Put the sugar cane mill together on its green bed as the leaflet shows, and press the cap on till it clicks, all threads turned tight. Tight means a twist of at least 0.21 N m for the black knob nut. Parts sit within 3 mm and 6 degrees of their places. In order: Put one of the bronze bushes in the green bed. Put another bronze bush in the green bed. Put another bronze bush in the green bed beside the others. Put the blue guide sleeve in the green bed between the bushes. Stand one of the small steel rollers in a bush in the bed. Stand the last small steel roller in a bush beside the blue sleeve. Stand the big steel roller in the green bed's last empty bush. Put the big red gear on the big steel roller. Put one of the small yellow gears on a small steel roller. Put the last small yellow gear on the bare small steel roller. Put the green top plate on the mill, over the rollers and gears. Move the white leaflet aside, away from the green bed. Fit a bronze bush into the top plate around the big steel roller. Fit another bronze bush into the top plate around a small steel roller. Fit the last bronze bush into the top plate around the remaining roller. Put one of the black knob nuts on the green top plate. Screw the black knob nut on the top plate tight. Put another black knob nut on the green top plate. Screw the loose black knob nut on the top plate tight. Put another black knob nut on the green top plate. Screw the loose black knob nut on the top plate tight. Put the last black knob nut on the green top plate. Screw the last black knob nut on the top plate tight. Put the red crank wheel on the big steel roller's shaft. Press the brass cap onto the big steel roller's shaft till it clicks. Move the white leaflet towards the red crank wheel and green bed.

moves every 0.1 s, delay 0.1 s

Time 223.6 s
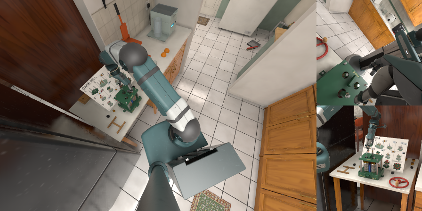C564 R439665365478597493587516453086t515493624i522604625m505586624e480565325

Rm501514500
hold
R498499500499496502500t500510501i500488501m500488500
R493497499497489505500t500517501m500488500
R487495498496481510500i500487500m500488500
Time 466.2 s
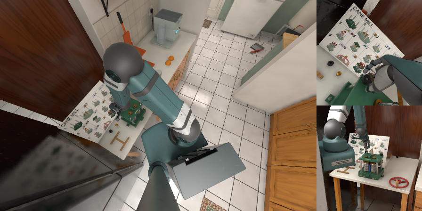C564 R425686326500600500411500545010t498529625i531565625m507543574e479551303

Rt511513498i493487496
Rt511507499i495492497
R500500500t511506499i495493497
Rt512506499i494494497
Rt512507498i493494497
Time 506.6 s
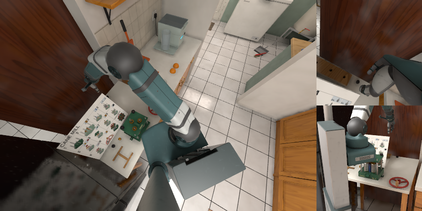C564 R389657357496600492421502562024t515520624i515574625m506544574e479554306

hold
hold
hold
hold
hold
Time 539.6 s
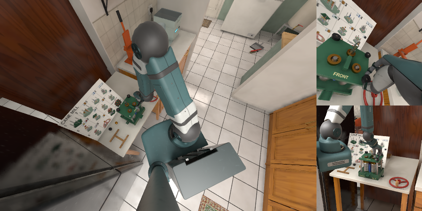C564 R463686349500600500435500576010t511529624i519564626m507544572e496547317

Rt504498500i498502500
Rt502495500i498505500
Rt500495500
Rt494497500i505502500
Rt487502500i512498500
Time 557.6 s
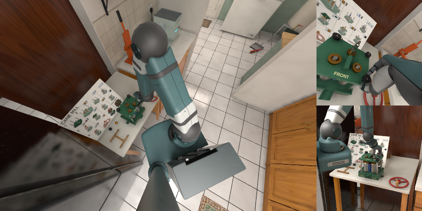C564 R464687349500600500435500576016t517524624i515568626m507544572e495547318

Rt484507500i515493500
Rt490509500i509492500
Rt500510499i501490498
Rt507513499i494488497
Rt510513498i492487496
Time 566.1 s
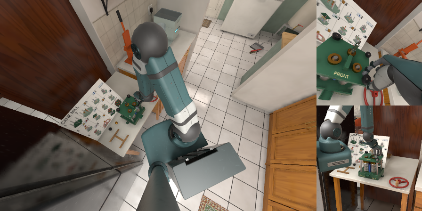C564 R463687349500600500435500576001t502534624i529558625m507544572e495547318

Rt511508498i494491496
Rt512509497i494491496
Rt513510497i494491496
Rt513511496i494490496
Rt512512496i494489496
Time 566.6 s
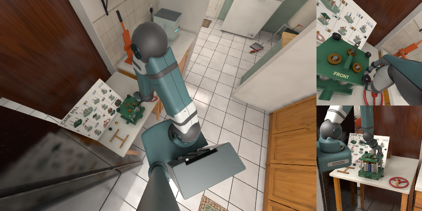C564 R463687349500600500435500576008t507530624i523562626m507544572e495547317

hold
Rt505500500i496501500
Rt503497500i498503500
Rt502495500i499505500
Rt498496499i501503499
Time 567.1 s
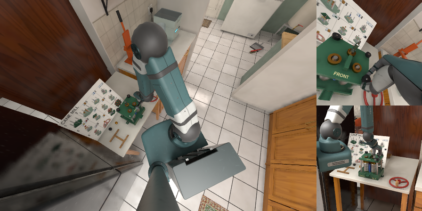C564 R463687349500600500435500576012t516527624i515566626m507544572e495547317

Rt491499500i508501500
Rt485504500i514496500
Rt484508500i515493500
Rt490509500i509492500
Rt500510499i501490498
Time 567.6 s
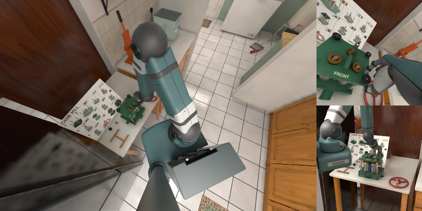C564 R463687349500600500435500576012t503527624i528565626m507544572e495547318

Rt508512499i495488497
Rt511512498i493487496
Rt511507499i494491497
R500500500i494491497
Rt511507498i493491496
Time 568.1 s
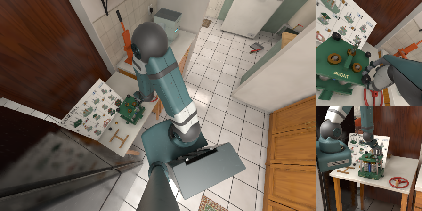C564 R463687349500600500435500576002t502534624i529558625m507544572e495547318

Rt512508498i493491496
Rt513509497i493491496
Rt513510497i493490496
Rt513512496i494489496
Rt511513496
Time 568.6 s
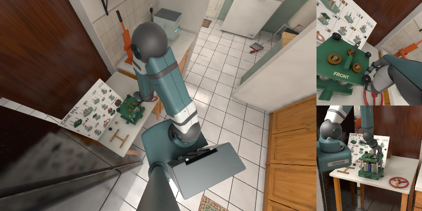C564 R463687349500600500435500576009t508529624i522563626m507544572e495547317

Rt509514496i498487496
Rt504499500i498501500
Rt503496500i498504500
Rt501496500i500504500
Rt495497499i505502499
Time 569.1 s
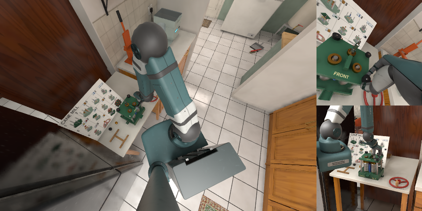C564 R463687349500600500435500576013t516527624i515566626m507544572e495547318

Rt488501500i512498500
Rt483506500i515494500
Rt487508500i512492500
Rt495510500i504491499
Rt505512499i497489498
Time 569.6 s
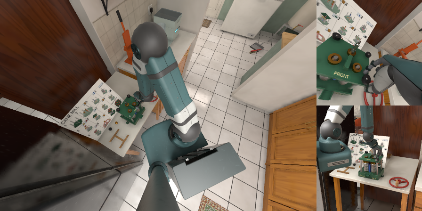C564 R464687349500600500435500576010t501528624i530563626m507544572e495547318

Rt510513498i493487496
Rt511508499i493490497
Rt511508499
Ri494491496
Rt512508498i494491496
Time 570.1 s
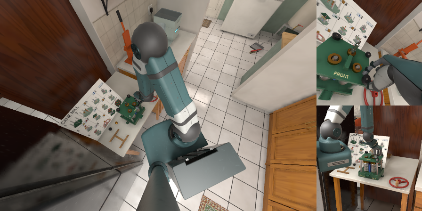C564 R463687349500600500435500576003t502533624i528559626m507544572e495547318

Rt513509497i493490496
Rt514510497i493490496
Rt513511496i493489495
Rt512513496i494488496
Rt511514496
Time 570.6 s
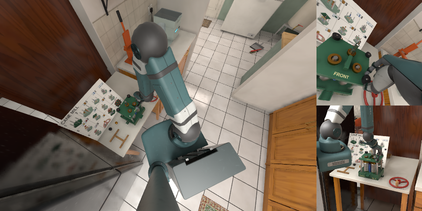C564 R463687349500600500435500576010t509528625i520564626m507544572e495547318

R501500500t505500500i498500500
Rt502497500i499502500
Rt501496499i500504499
Rt497497499i503502499
Rt490500500i509500500
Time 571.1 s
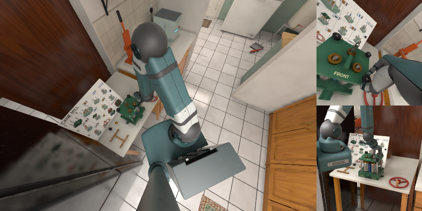C564 R463687349500600500435500576016t517525624i515568625m507544572e495548318

Rt484504500i514496500
Rt484508500i514493500
Rt492509500i508491500
Rt502511500i500489499
Rt509513499i493487497
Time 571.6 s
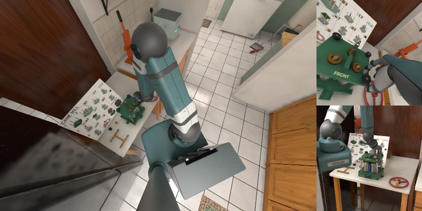C564 R464687349500600500435500576008t499530624i531562626m507544572e495548318

Rt510512498i492488496
Rt511507499i494491497
Ri495491497
Rt512507499
Rt512508498i494491496
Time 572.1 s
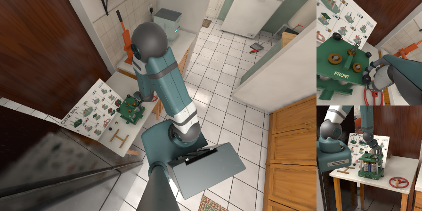C564 R463687349500600500435500576003t502533624i528558626m507544572e495548318

Rt512509498i494491496
Rt513509498i494491496
Rt513510497i495490496
Ri496490496
Rt512511497
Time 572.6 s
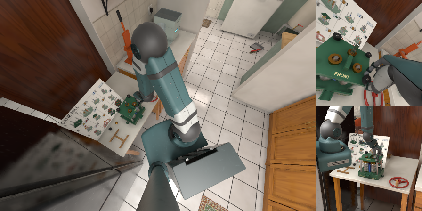C564 R463687349500600500435500576007t505531624i522562626m507544572e495548318

Rt505497501i499503500
Rt504494501i500506500
Rt503495501i501505500
Rt497499500i504501500
Rt492503500i508497500
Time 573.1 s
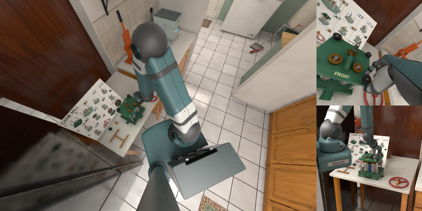C564 R463687349500600500435500576015t508525624i522567626m507544572e495548318

Rt490506500i509494500
Rt494507500i507494500
Rt501509500i501492499
Rt508512499i495489497
Rt511513498i492487496
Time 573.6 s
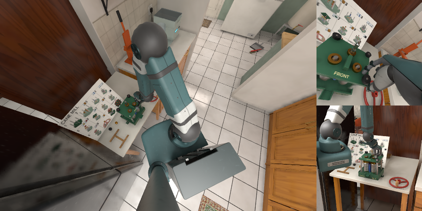C564 R464687349500600500435500576005t499532624i532560626m507544572e495547318

Rt511507499i493490497
Ri494491497
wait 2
Rt511508499
Ri495491497
Ri495491496
Rt512508498
R501500501i496491496
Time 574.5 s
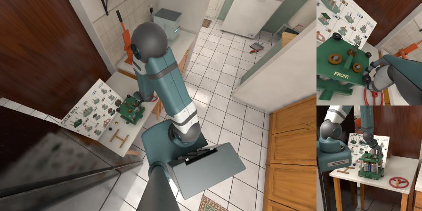C564 R463687349500600500435500576003t502533624i526559625m507544572e495548318

Rt502498500i500502500
Rt500496500i502505500
Rt500496501i503505500
Rt499498501i504502500
Rt498500500i504499500
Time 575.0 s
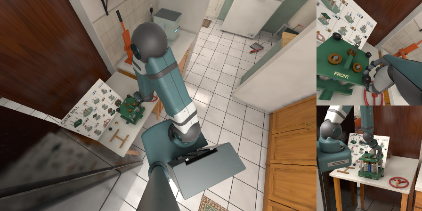C564 R463687349500600500435500576009t502529624i528564625m507544572e495548318

Rt497503500i504497500
Rt497503500
Rt500505500i499495500
Rt506509499i495491498
Rt510512499i492488497
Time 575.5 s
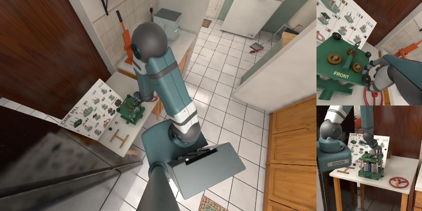C564 R463687349500600500435500576004t499533624i531559625m507544572e495548318

Rt512508500
hold
hold
Rt510508499i496491497
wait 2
Ri495491497
Rt511508499
hold
Rt509511498i496489496
Rt506506499i499494497
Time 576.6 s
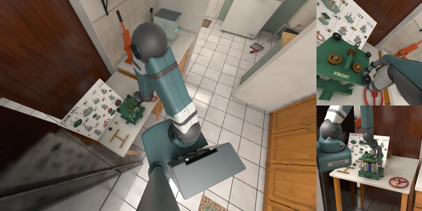C564 R463687349500600500435500576002t501534624i527559626m507544572e495548318

Rt500499500i502501499
Rt499496500i504504500
Rt501494500i500506500
Rt506493500i495507500
Rt511493500i489507500
Rt513495500i488505500
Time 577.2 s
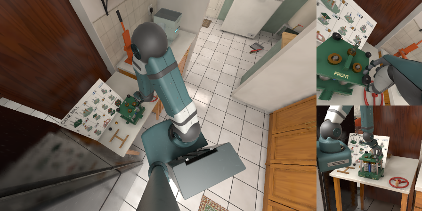C564 R463687349500600500435500576010t502529624i528564625m507544572e495548318

Rt499501500i502499500
Rt500501500i500500501m500500501
Rt503500501i496501500m499500502
Rt507503501
Rt505505500i495496499
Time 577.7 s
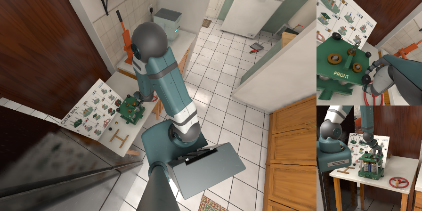C564 R463687349500600500435500576015t510526624i520568626m507544573e495548318

Rt502506500
Rt501501500i500495500
Rt501502500i500499500
Rt501506499i501495499m500500499
Rt501511497i501491497m500500497
Rt501513496i501489497
Rm500500497
Rt501513496i501489497m500500497
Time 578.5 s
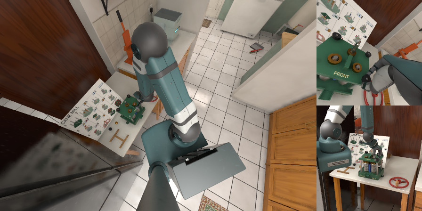C564 R463687349500600500435500576010t515529624i515565625m506544571e495548318

Rm500500497
Rt501513497m500500497
hold
Ri502489497m500500497
hold
Rm500500497
hold
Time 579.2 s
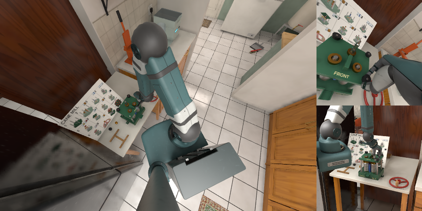C564 R463687349500600500435500576010t515529624i515565625m506544565e495548318

Rm500501498
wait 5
Rt501510498i501491498m500500501
Rt500498500i500502500m500500502
Rt499495500i501505500m500500503
Rt494497500i505504500m500500503
Rt489501500i511500500
Rt485506500i514494500m500500502
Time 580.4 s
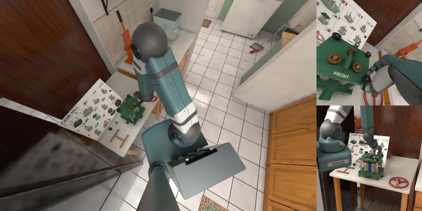C564 R463687349500600500435500576017t512525625i518569625m506545566e495548318

Rt487508500i512492500
Rt496509499i505491499m500500502
Rt505512499i497489498
Rt511513499i493487497
Rt512508500i493491498m500500501
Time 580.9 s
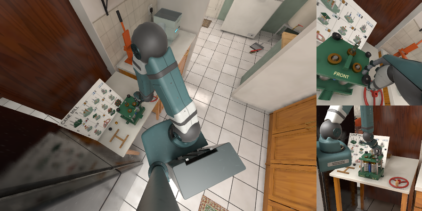C564 R463687349500600500435500576001t500535624i530558625m506545569e495548318

Ri494492497
Rt512508499
Rt513508498i494492496
Rt514508497i493492496
Rt515509497i493492496
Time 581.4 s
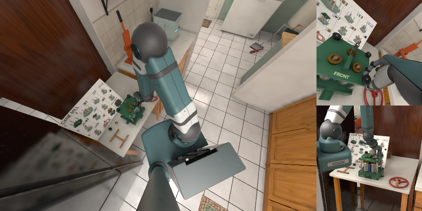C564 R463687349500600500435500576003t501534624i527559625m506545570e495548318

Rt516510497i494491496
Rt517511497i495491496
Ri496490497
Rt513498501i496503500m500500501
Rt512496501i497505500
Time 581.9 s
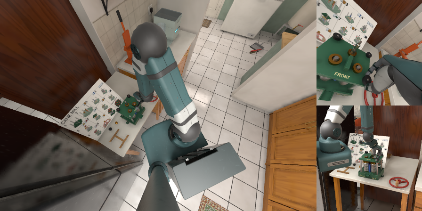C564 R463687349500600500435500576008t504530623i518563625m506545570e495548318

Rt510495501i497506500
Rt502498500i501504500
Rt492500500i508501500
Rt485504500i514496500
Rt484508500i515492500
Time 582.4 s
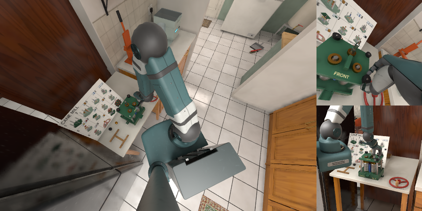C564 R463687349500600500435500576017t511525625i520569625m506545571e495548318

Rt491509500i509491500
Rt501511499i500490498
Rt509513499i494488497
Rt511513498i493488496
Rt512508499i494491497
